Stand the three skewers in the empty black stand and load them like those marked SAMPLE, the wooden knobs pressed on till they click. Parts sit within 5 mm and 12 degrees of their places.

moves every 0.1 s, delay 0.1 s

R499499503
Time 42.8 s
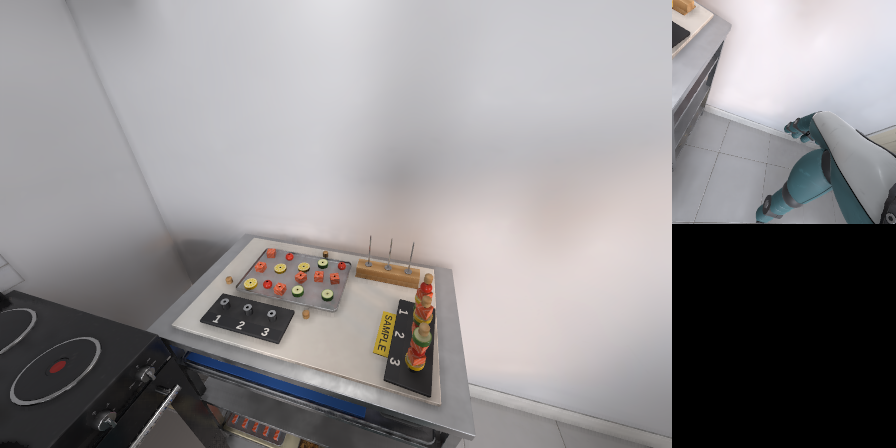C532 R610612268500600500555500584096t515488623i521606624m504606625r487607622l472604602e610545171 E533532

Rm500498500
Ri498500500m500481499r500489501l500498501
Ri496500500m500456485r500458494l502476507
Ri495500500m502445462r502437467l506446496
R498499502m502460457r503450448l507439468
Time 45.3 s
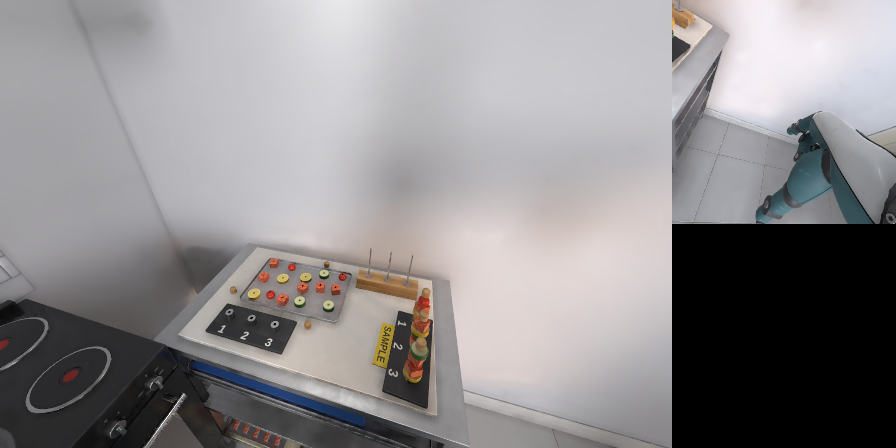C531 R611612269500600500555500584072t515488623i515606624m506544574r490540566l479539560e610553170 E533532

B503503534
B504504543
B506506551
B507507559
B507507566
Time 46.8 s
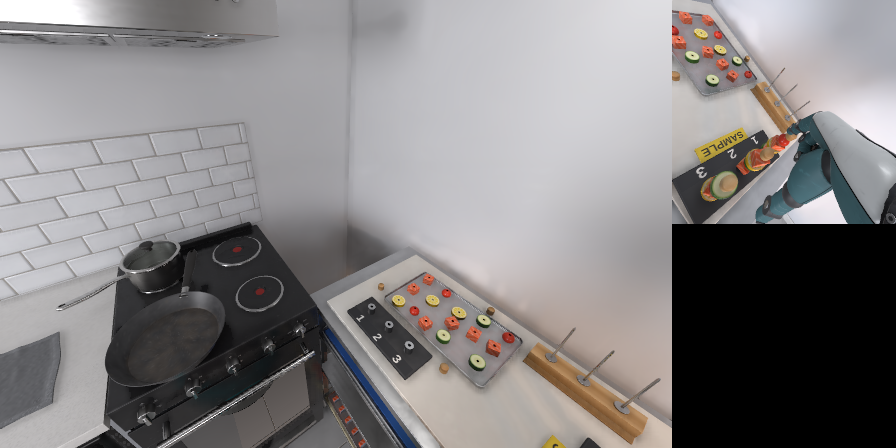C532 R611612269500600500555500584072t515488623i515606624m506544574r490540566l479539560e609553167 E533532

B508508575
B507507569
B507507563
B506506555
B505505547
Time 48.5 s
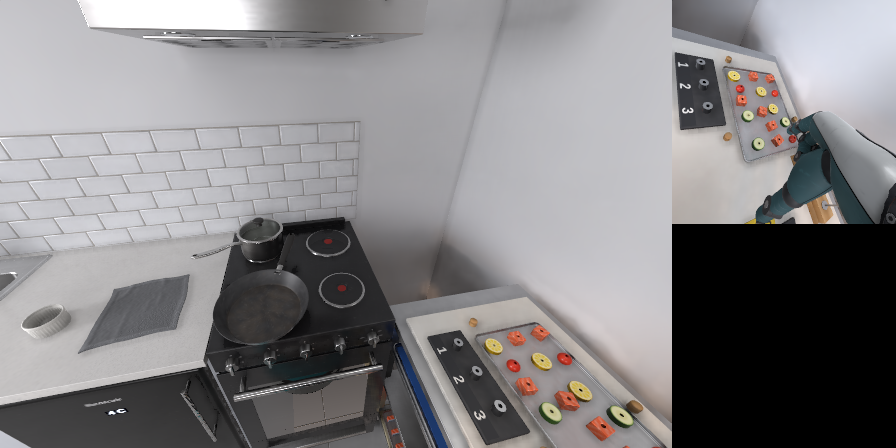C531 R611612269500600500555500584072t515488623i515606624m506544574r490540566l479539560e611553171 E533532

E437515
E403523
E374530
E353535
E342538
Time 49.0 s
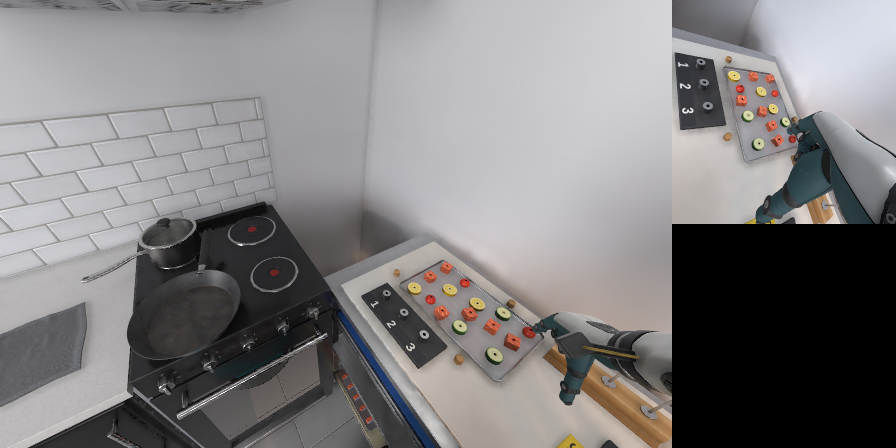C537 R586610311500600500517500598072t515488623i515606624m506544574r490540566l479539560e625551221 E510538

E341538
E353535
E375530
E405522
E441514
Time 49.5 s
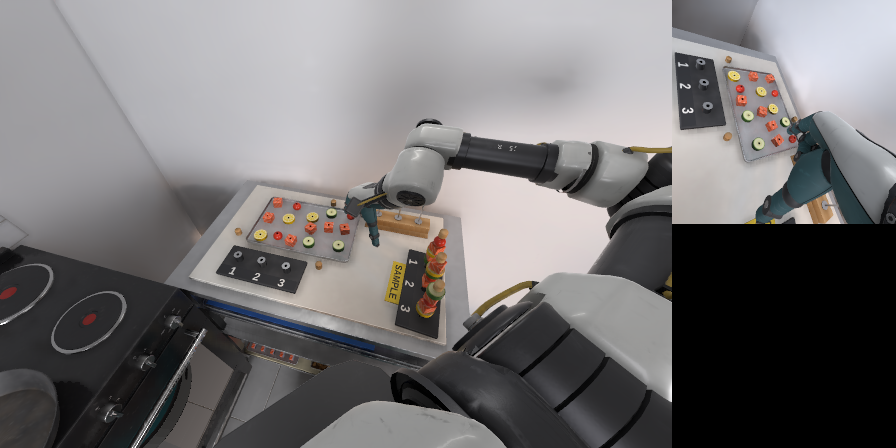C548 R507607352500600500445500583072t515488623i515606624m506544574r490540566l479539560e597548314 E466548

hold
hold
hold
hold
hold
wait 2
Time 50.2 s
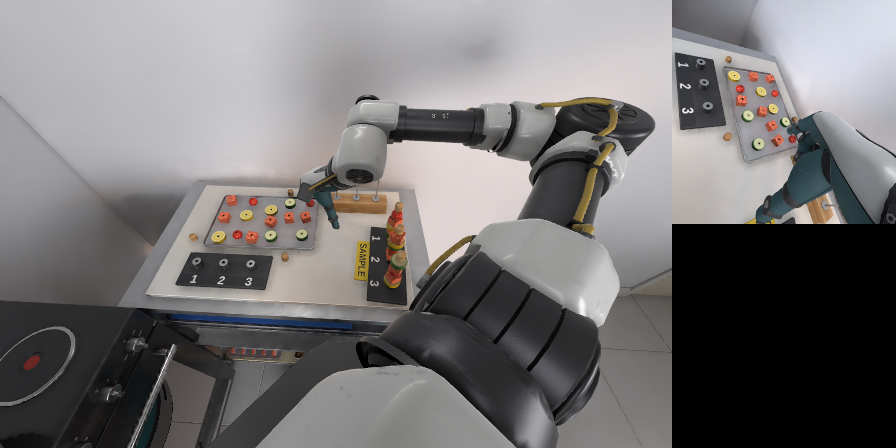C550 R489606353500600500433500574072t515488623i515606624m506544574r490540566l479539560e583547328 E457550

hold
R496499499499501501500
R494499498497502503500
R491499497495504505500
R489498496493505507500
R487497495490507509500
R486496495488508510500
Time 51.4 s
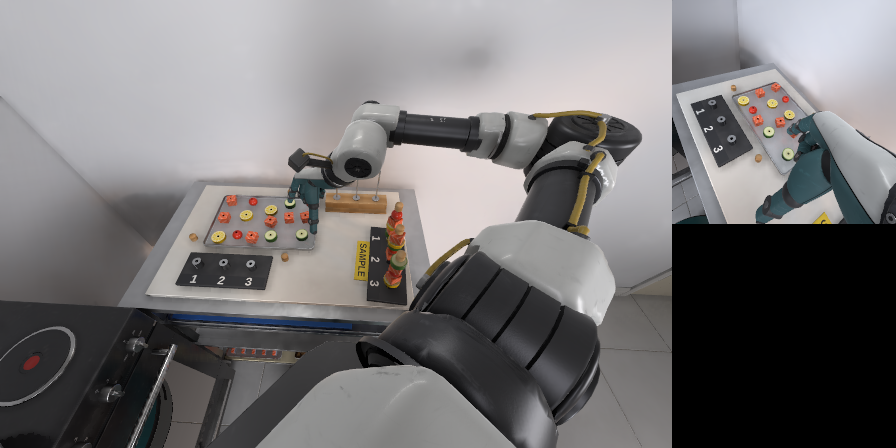C550 R478603348469591473450509586072t515488623i515606624m506544574r490540566l479539560e584551328 E457550

R477485502476518520500
R477482505473519521500
R477479509471521523500
R479477515468523524500
R482475521466525525500
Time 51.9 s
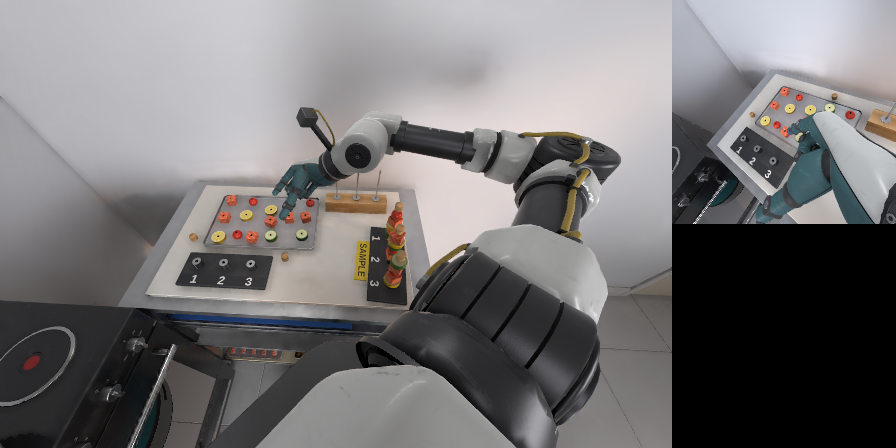C550 R467595350431558456471533590072t515488623i515606624m506544574r490540566l479539560e584559327 E457550

R486474528464526526500
R490474535462528527500
R496475542459529529500
R503477549457530530500
R511481553457529530500
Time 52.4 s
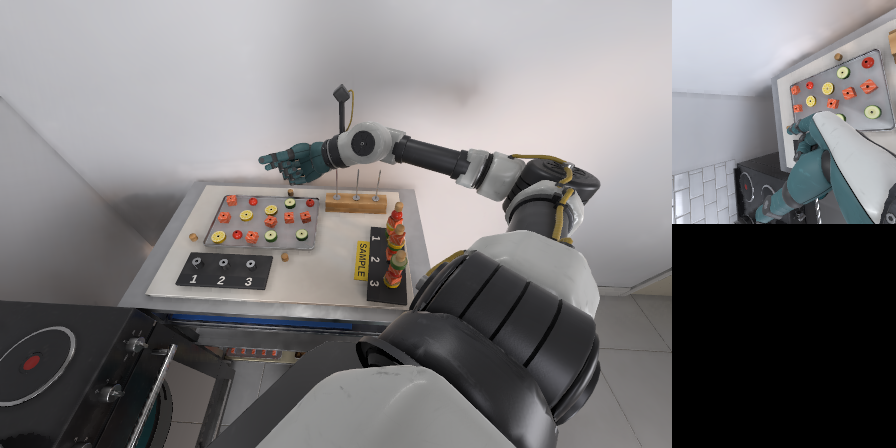C550 R462581367403497478482573566072t515488623i515606624m506544574r490540566l479539560e583569325 E457550

R517484555459528529500
R522487554461527528500
R525489552463525526500
R528490549465523525500
R529491546468522524500
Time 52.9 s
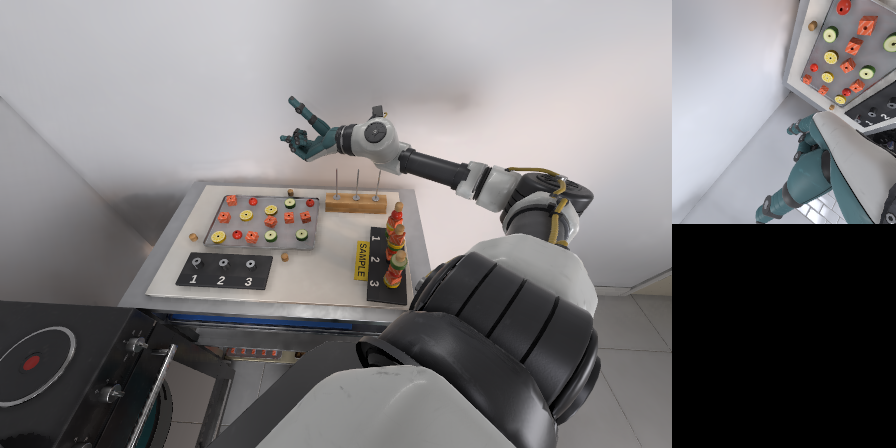C550 R473573394417457536463590521072t515488623i515606624m506544574r490540566l479539560e583574323 E457550

R530493544469521522500
R531494542471521521500
R533496541472521521500
R535499540472522520500
R538501539472522520500
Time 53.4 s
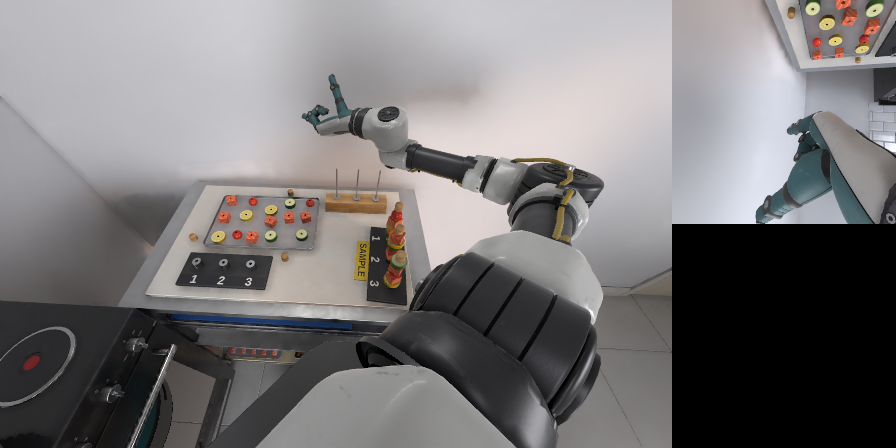C550 R490571417453462579435576498072t515488623i515606624m506544574r490540566l479539560e584569324 E457550

R539502537473522520500e501485504
R540503534475523520500e500488503
R540504531475523519500e499487504
R541505527475524519500e499483505
R541506524475524519500e499482504
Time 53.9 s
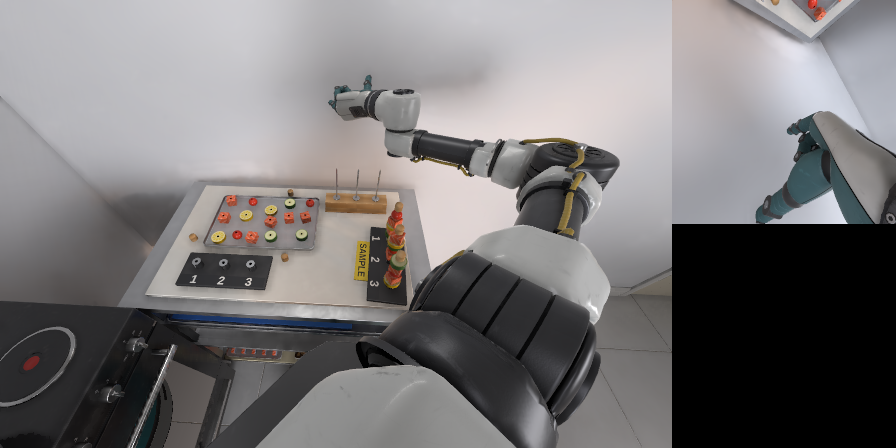C550 R511574434494492599413549498072t515488623i515606624m506544574r490540566l479539560e584561326 E457550

R540508519476524519500
R538510514476524519500
R537512508475524519500
R536513504475525519500
R539517499474528520500
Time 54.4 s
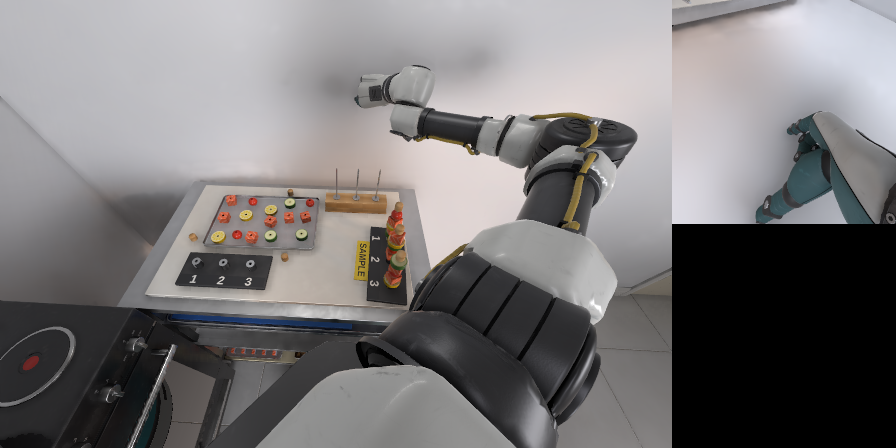C550 R531581442527535590405523520072t515488623i515606624m506544574r490540566l479539560e584553327 E457550

R547520496472534522500
R560527493469543525500i499493503
R571531490468553528500i497490504
R578533484468561529500i495487505
R576528479470563528500i491488504
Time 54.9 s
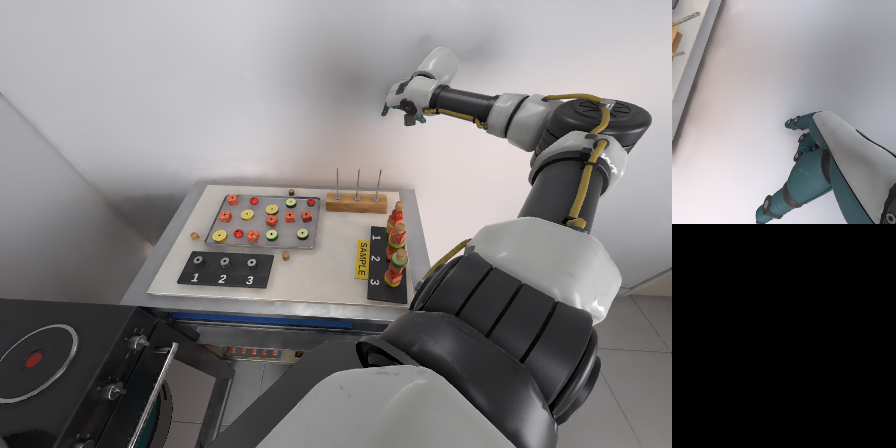C549 R555594437541582539425507566073t515488623i524609623m506544574r490540566l479539560e584547330 E457550

R564518477475554524500i492494501
R541507478482535518500i494499500e502515499
R521499482489517512500i499504498
R509496485493505509500i501506498
R503498488495499508500e494526503
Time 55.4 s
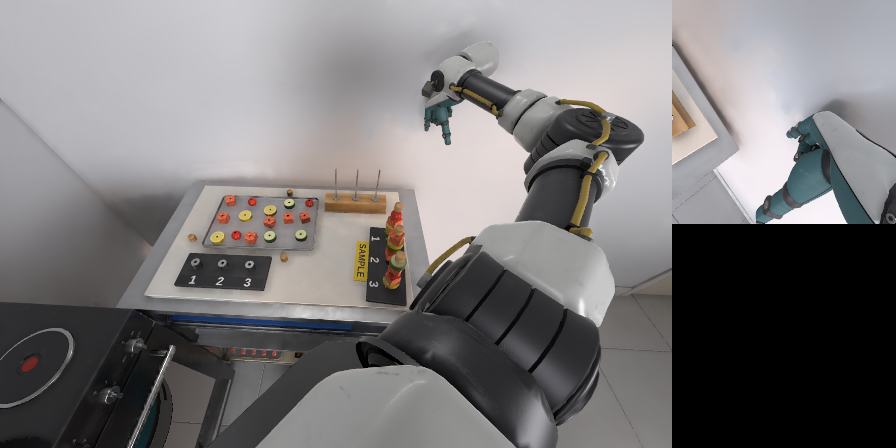C550 R575602425519597488472517595069t515488623i514600625m506544574r490540566l479539560e583551327 E457550

R499501490495497509500
R492505492495495510500
R490504492495494509500
R485503492495493510500
R482501492496493510500
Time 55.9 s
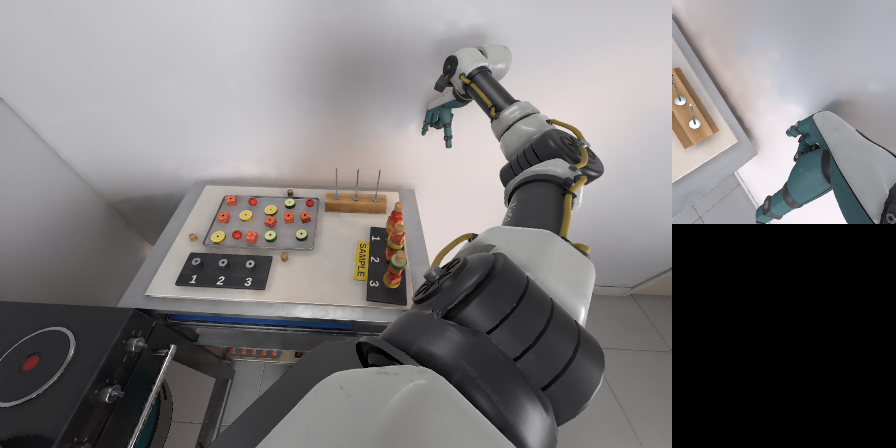C550 R573603422505598481464520591070t515488623i515602625m506544574r490540566l479539560e580560329 E457550

R478500492496492510500
R477499492497491509500
R476498493497490509500
R476497493498490509500
R474496494498490509500
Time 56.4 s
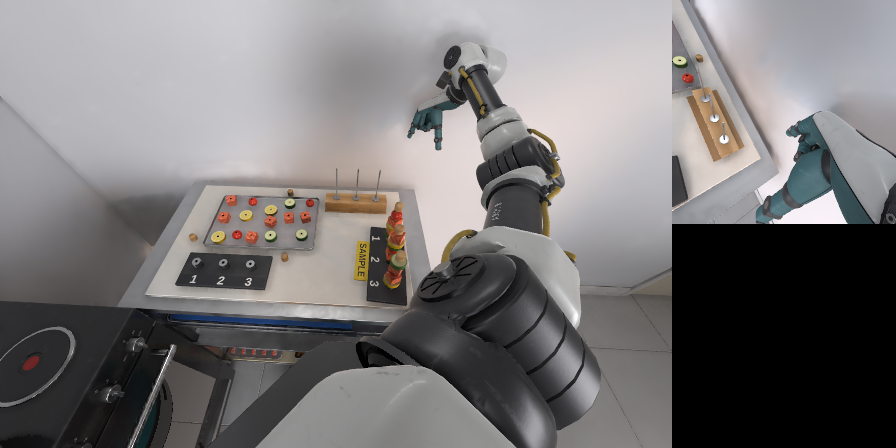C550 R563604420493597475448518584070t515488623i515602625m506544574r490540566l479539560e573566334 E457550

R474495494498490509500
R474494494498490509500
R475493494499490508500
R476492493500491507500
R478491493500491506500
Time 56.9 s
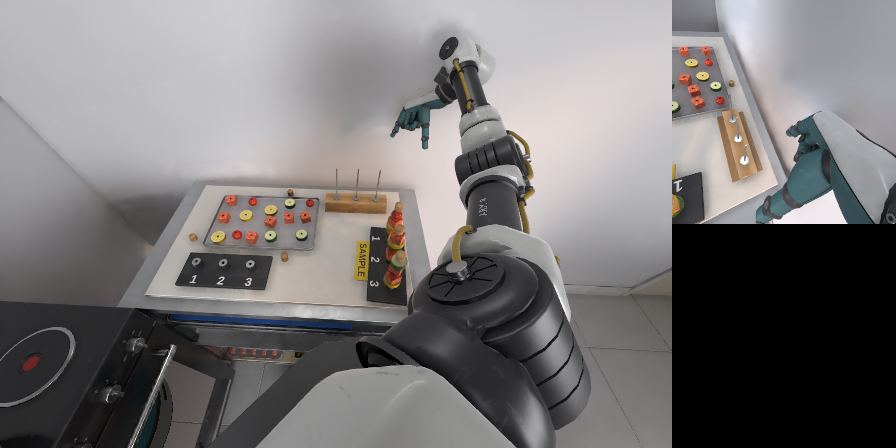C550 R551602419484594471433511573070t515488623i515602625m506544574r490540566l479539560e565567338 E457550

R480491494500492506500
R480491495500492506500
R482491495501493505500
R484492494501494504500
R487492494501495504500
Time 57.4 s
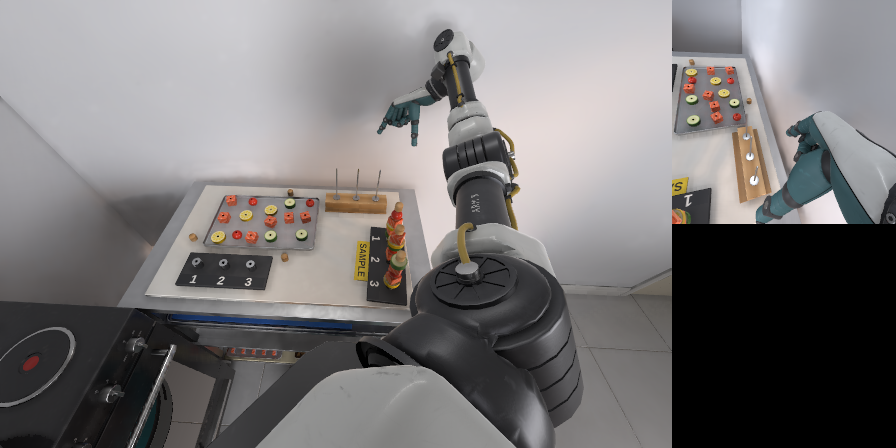C550 R542598418479593469423504564070t515488623i515602625m506544574r490540566l479539560e559567341 E457550

R489493494500495503500
R491494495500496503500
R492495496500497502500
R495496496
hold
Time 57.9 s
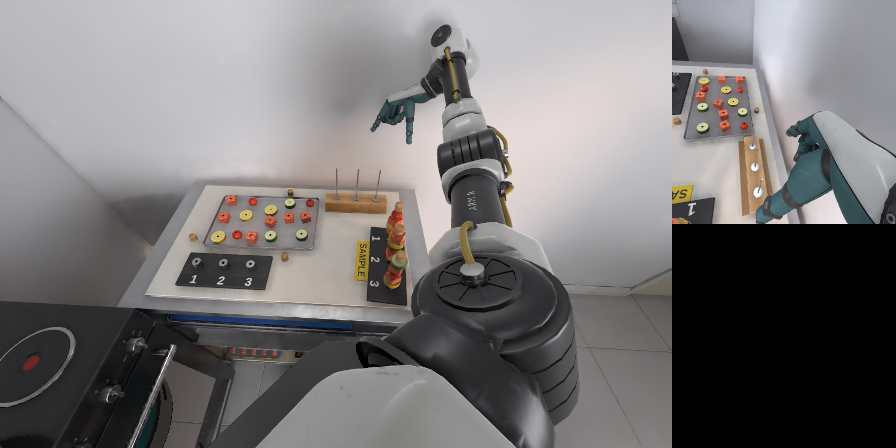C550 R538596417477592468419501559070t515488623i515602625m506544574r490540566l479539560e557566342 E457550

hold
hold
hold
R499505497501502500500t500504501i500496500
R499512497501505501500t500512501i500488500
R500524496500508501500t500514501i500490500
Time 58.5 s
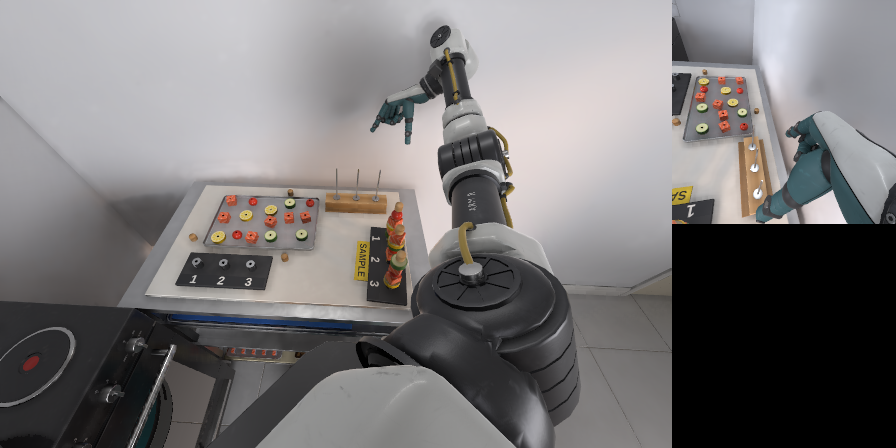C550 R538597417477592469420500560065t515490624i515598626m506544574r490540566l479539560e557567342 E457550

R501531495500511501500t500513500i500493499
R501538495500514500500t500512500i500491499
R500541495501516500500t500513500i500489500
R500537495500514500500t500513500i500488500
R500529494500511500500t500511500i500488500
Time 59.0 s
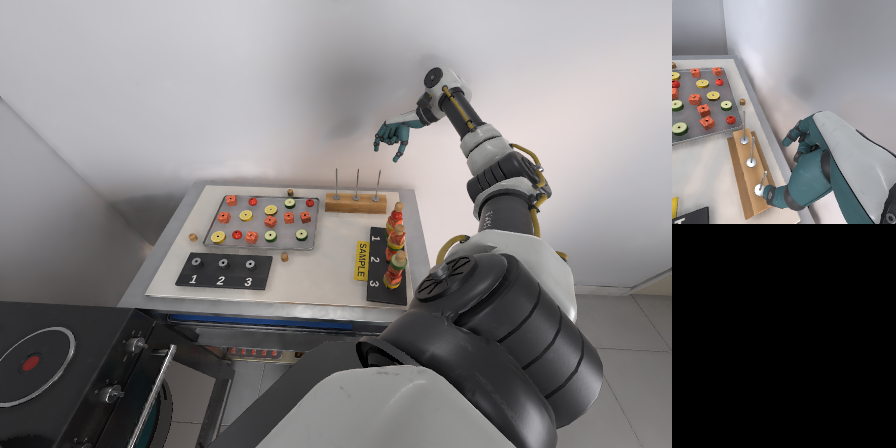C550 R537614416471592474434500575035t515512624i515581625m506544574r490540566l479539560e572572333 E457550

R500516496500507500500t500509500i500488500
Rt500508500i500488500
R500500498t500509500i500495500
Rt500508500i500495500
Rt500507498i501490497m500500499r500500499l500500499
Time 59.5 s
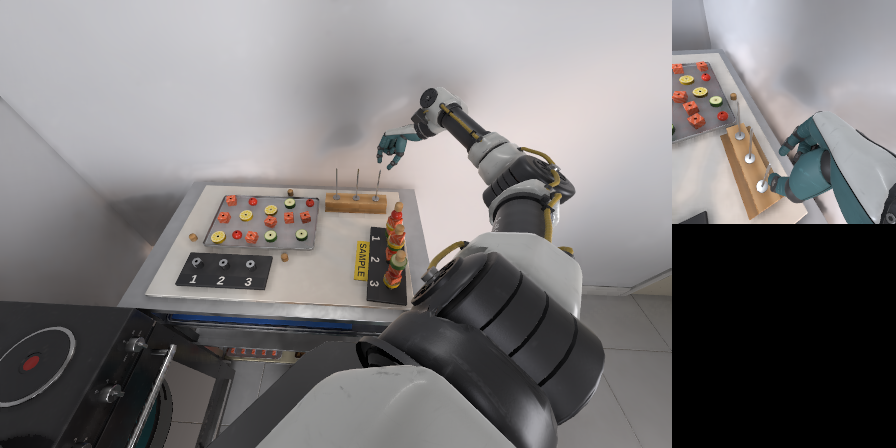C550 R538620416469592476440500580013t515526625i515566626m506544574r490540566l479539560e577571329 E457550

Rt500501500i500497500m500500501r499500500
Rt501507498i501493498m500500499r500500499
R499498498t500499501i499503501m500500501r500500501
Rt500505499i500495499m500500499r500500499
Rt499498501i499504501m500500501r500500501
hold
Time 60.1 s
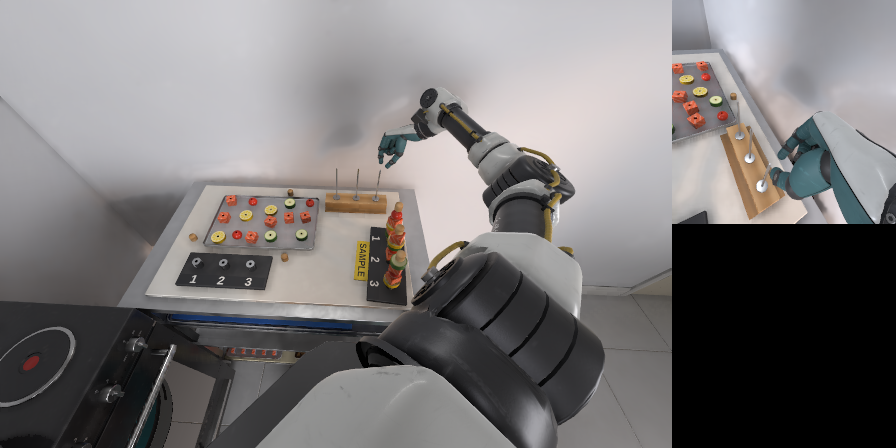C550 R538620416469592476440500580004t515532624i516559625m506543574r490540566l479539559e577571329 E457550

hold
hold
R499497497
R499496496
hold
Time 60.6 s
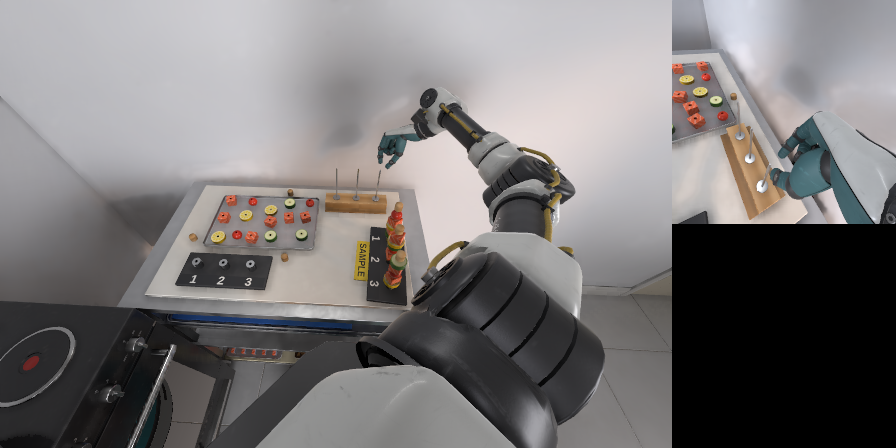C550 R538620416469592476440500580006t515531624i515562625m506544575r490540566l479539559e577571329 E457550

hold
hold
hold
R497507496
R494517494
R492531493
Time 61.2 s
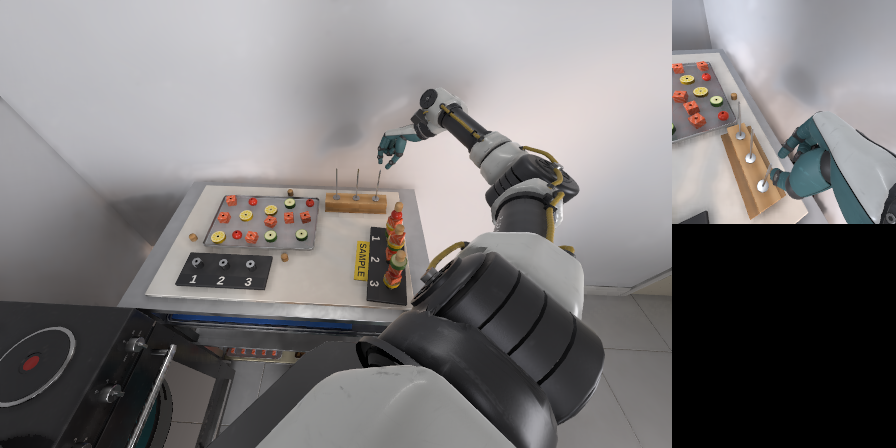C550 R537621415469592476440500580006t515531624i515562625m506544575r490540566l479539559e578570329 E457550

R492540494
R495548496
R497550498
R499544499
R499535498
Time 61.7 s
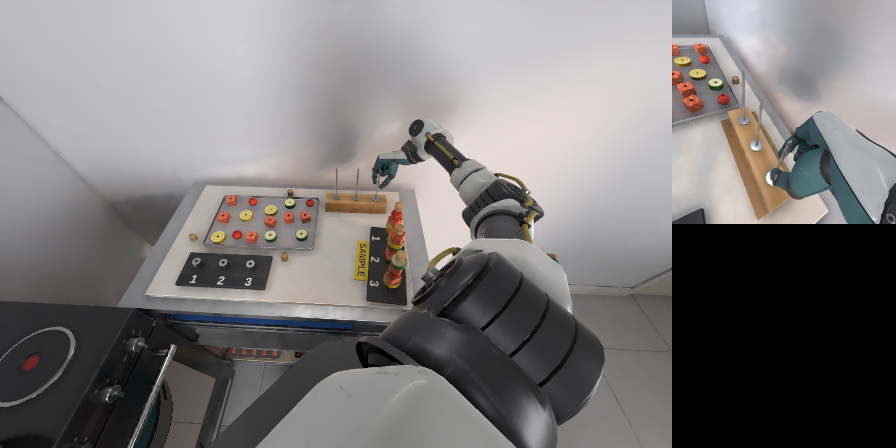C550 R535642414468592476440500580006t515531624i515562625m506544575r490540566l479539559e572583328 E457550

R499524498
R499517498
R499509498
hold
hold
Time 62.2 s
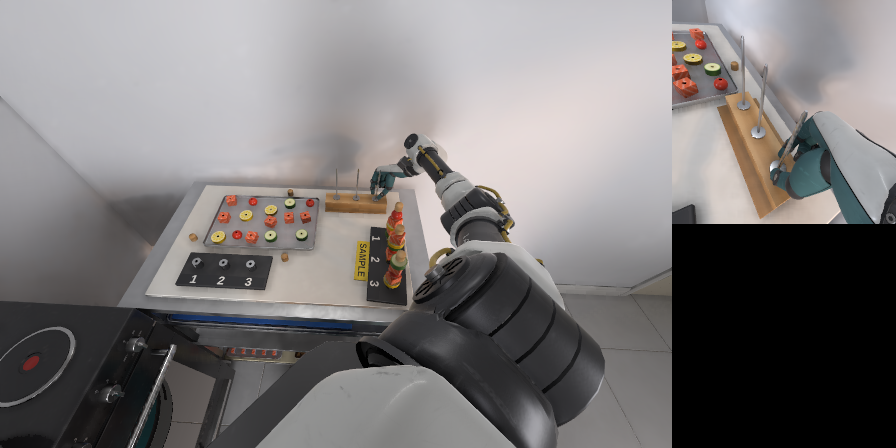C550 R535652414468592476440500580006t515531624i515562625m506544575r490540566l479539559e564589329 E457550

hold
R501497498t500505500i500496500
hold
R501497498t500505500i500496500
Rt500505500i500496500
Rt500504500i500496500
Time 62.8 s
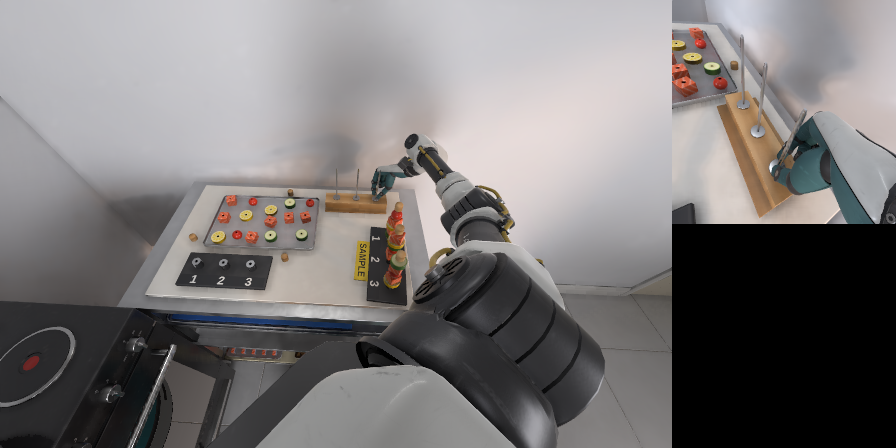C550 R535652414469592476440500580000t515536624i516558625m506544575r490540566l479539559e564589329 E457550

Rt500504500i500495500
Rt500501500i500498500
Rt501505498i501495498m500500498r500500499
Rt501507497i501493497m500500497r500500497l500500497
R499493498m500500497l501500497
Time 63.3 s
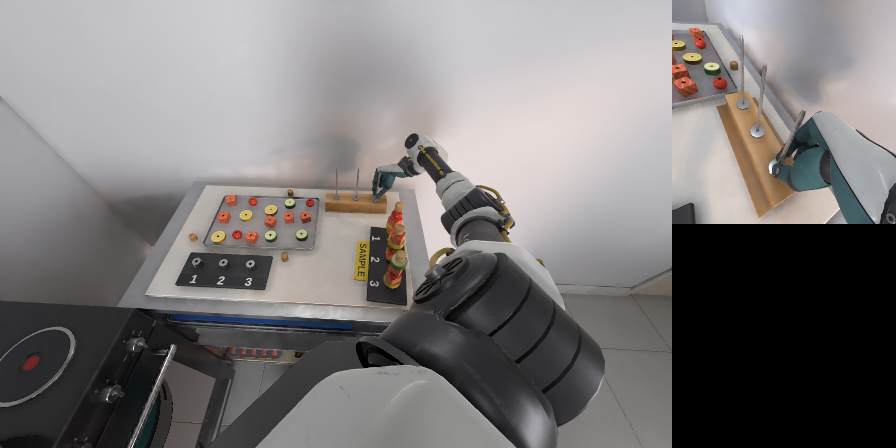C550 R535652414469592476440500580000t515539624i516555626m506544574r490540566l479539559e564589329 E457550

R499483498t500508498i501493498m500500497r500500497
R499473497501500500500m500500497r500500497l501501498
R498466495t501508498m500500497r500500497l500500498
R493461490500497501500
R485455483500493501500i501492497m500500497r500500497l500500498
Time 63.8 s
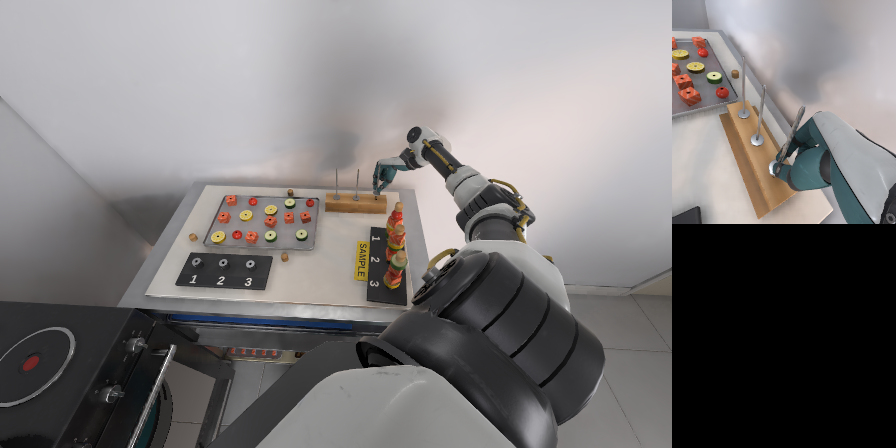C550 R535643413469592477440499580000t515540624i516555626m506544569r490540561l479540555e570585328 E457550

R473454476499489501500
R462458473499487501500
R451466474499487501500m500501498r500501499l500501499
R445475478499487501500
R440484481499487501500
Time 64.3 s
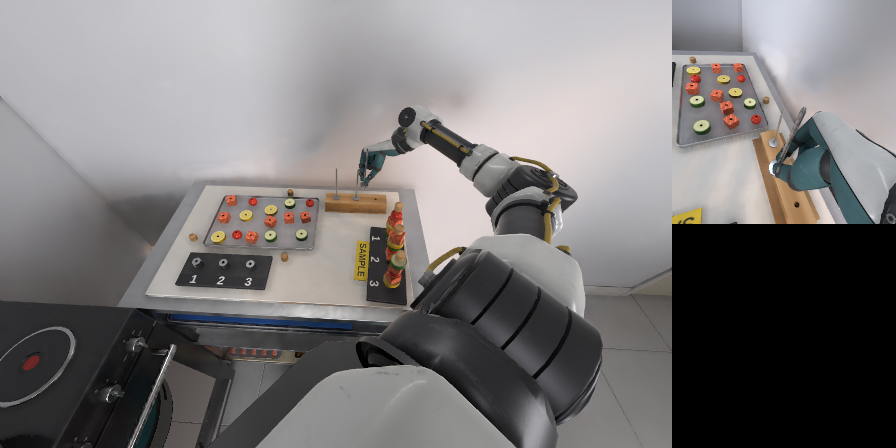C550 R520625404472592471426499568000t515540624i516555625m506545566r490540558l479540553e579574327 E457550

R438491484498487501500m500500499r499501499
R436496486499488501500
R436500486499488501500
R437502486499489500500
R437504484499489500500
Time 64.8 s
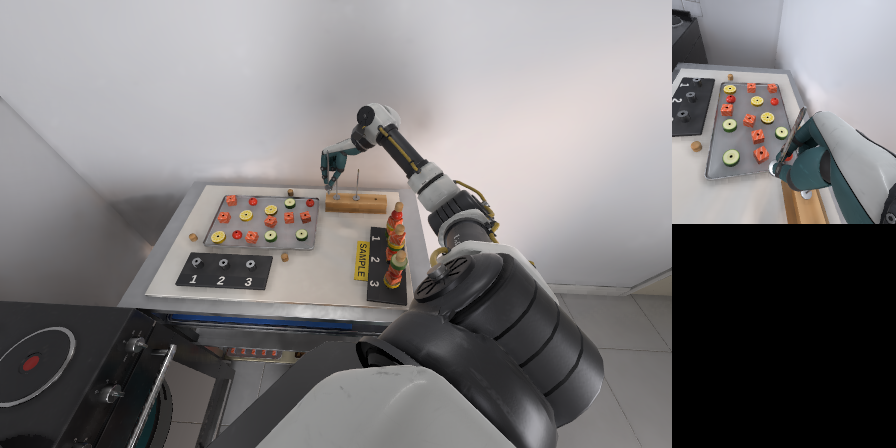C550 R491623396478591464414499552000t515540624i516555625m506545565r490541558l478541552e559592330 E457550

R438505482500490500500
R439507479500490500500
R441508477501491500500
R442508476501492500500
R442509474501493500500
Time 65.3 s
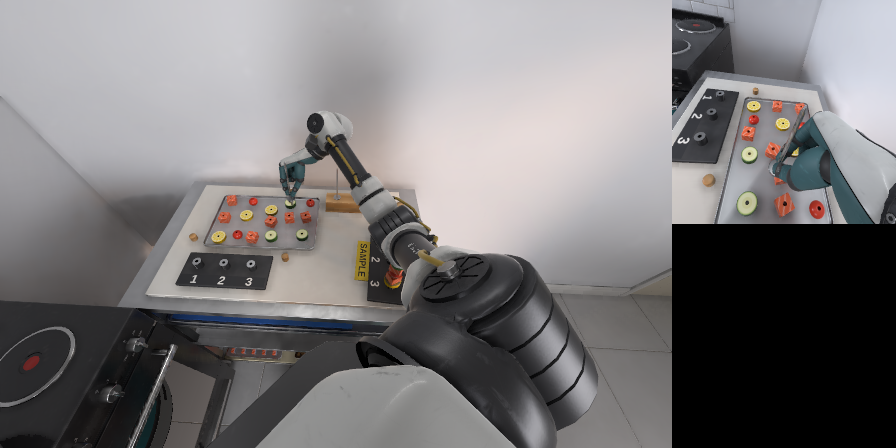C550 R463627388484590460407500537000t515540624i516555625m506545565r490541558l478541552e530602331 E457550

R443509472501494500500
R444510470501494500500
R445510470501494500500
R445510469501494500500
R445510469502495499500
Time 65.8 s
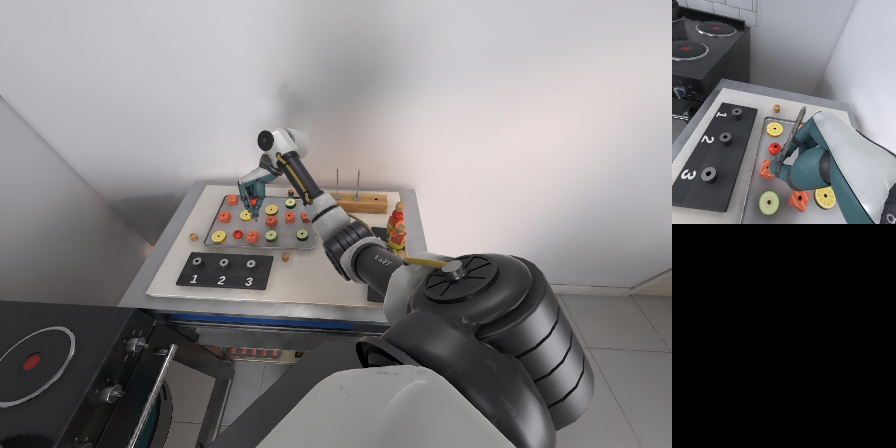C550 R437632376488591460404500527000t515540624i516555625m506545565r490541558l478541552e507606324 E457550

R446511468502495499500
R445511468502495500500
R446511468501495500500
R446510469502495500500
R451509471502495500500
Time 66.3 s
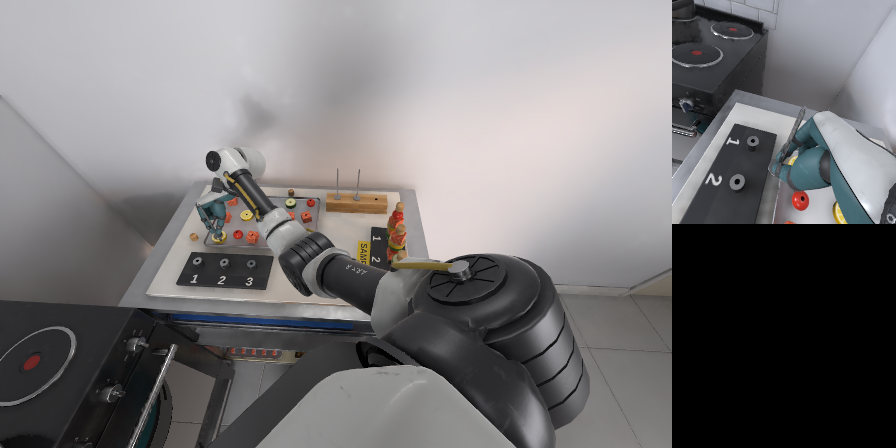C550 R412638362492592460402500519000t515540624i516555625m506545565r490541558l478541552e487603315 E457550

R461507477
R476504485501498500500
R489501492
hold
hold
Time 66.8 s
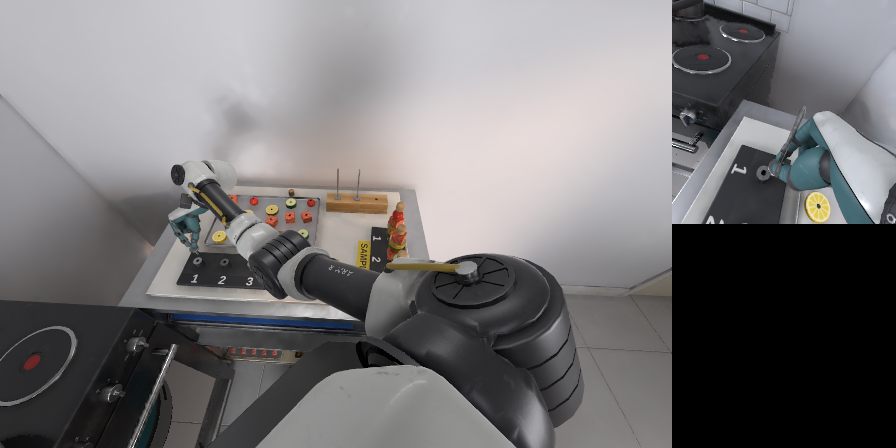C550 R398641355495592462401500514000t515540624i516555625m506545565r490541558l478541552e476596311 E457550

hold
hold
R499499491500500501500
R498501485500500502500
R499504484
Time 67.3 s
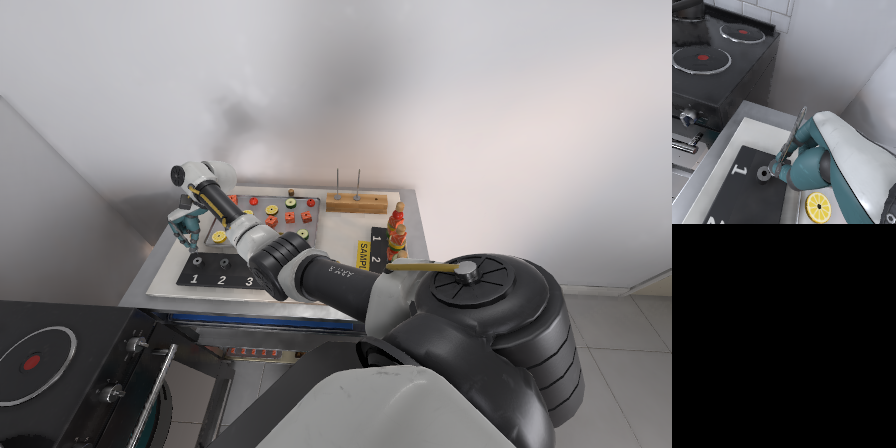C550 R398641353494592462401499514000t515540624i516555625m506545565r490541558l478541552e476597310 E457550

R500507490
R500508496500500501500
R500509499
R500509500
R501511499
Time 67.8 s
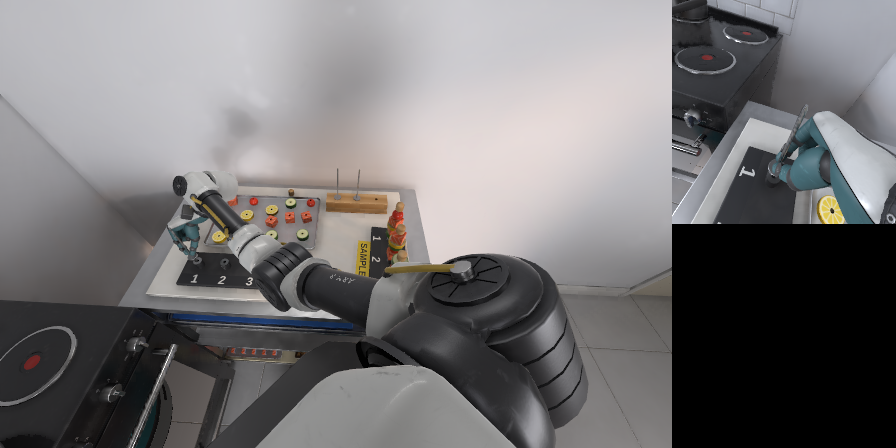C550 R397645351492592462401497514000t515540624i516555625m506545565r490541558l478541552e476600307 E457550

R501514498
R501514498
R501514497
hold
hold
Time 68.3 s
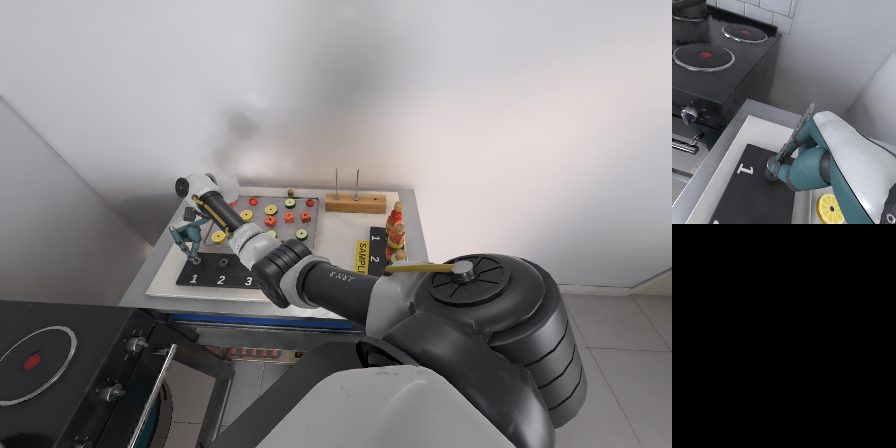C550 R396647352491592462401496515000t518539624i516554625m506545565r490541558l478541552e475600309 E457550

R499510496
R499507496
R499503496
R500500496
R500498497
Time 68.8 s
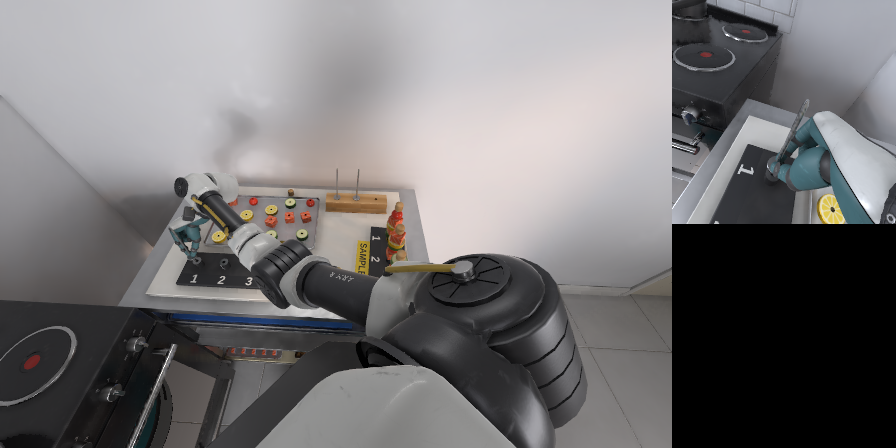C550 R397646351492592462401497514000t518539624i516554625m506545565r490541558l478541552e476600308 E457550

R500496497
R501496498
R501496498
Rt501506498i501495498m500500501r500501500
Rt501505499i501496499m500499502r500501501l500500501
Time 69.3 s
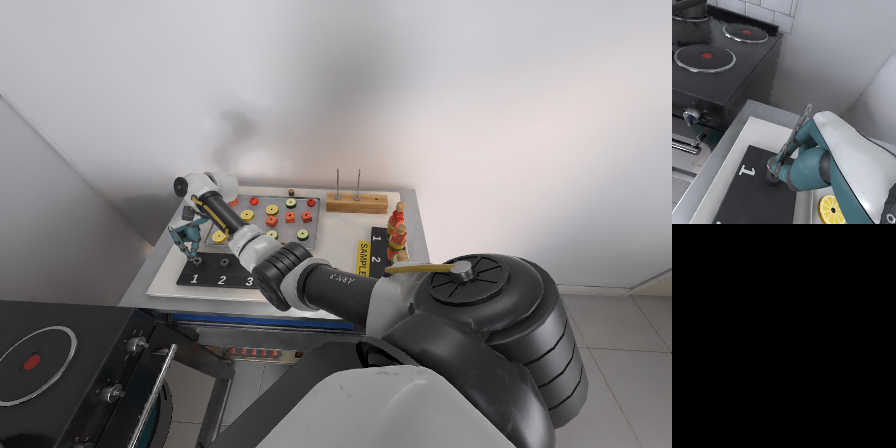C550 R398646351492592461401498514000t516539624i516555625m506545565r490541558l478541552e477600307 E457550

Rr500500502
Rm500499502l501500502
Ri501494498
hold
hold
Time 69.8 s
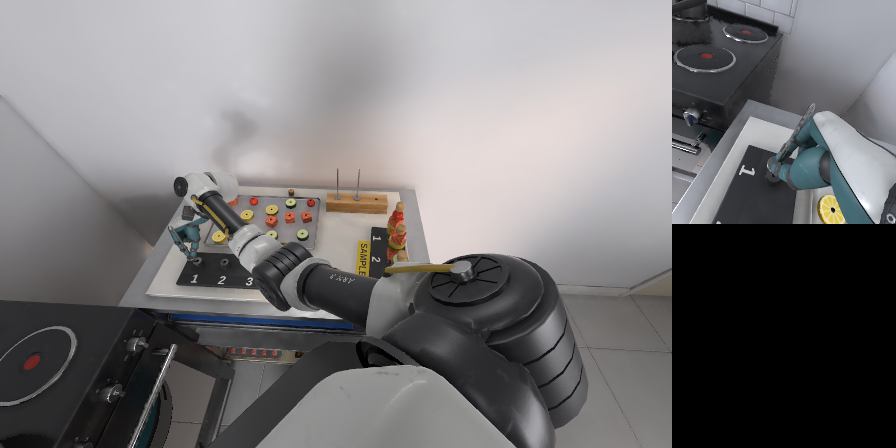C550 R398646351492592461401497514000t516539625i517555626m506544567r490541560l479541554e477600307 E457550

R501496499501500499500
R501493500502500498500
R501494500504500496500
R501498499505500495500
R500504498
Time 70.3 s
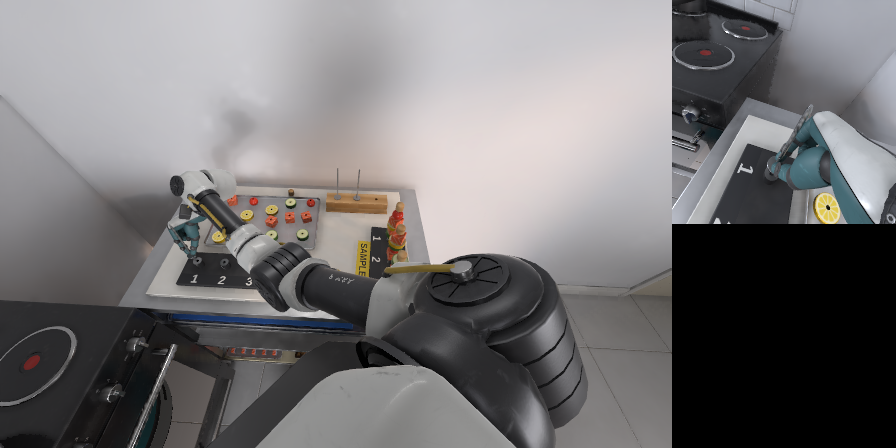C550 R398644351495593464401500514000t516539625i517555626m506544567r490541560l479541554e476600307 E457550

R500508498
R500510499
R501510499
R500512499
R500513498
